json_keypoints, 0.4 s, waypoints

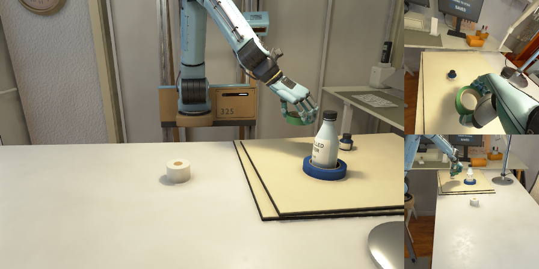R 616 286 140, -25 24 -94, 63 77 3, 69, tips 15 7 124, 21 91 125, 4 90 125, -12 86 121, -27 88 109. Camera 1497 8 401, -94 -3 -34, -2 100 -3
{"arm": {"points": [646.1, 257.6, 253.1, 588.2, 251.7, 139.1, 644.7, 320.4, 141.6], "thumb": [15.0, 6.7, 124.3], "index": [20.8, 90.8, 125.3], "middle": [4.3, 90.4, 125.1], "ring": [-12.2, 86.1, 121.2], "little": [-27.2, 88.0, 109.2]}}

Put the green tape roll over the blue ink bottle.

{"arm": {"points": [646.4, 378.6, 240.4, 594.6, 368.3, 126.5, 629.2, 433.6, 128.9], "thumb": [15.2, 20.9, 123.5], "index": [20.9, 84.8, 125.8], "middle": [4.0, 83.6, 124.7], "ring": [-12.2, 86.0, 121.2], "little": [-27.3, 88.0, 109.2]}}
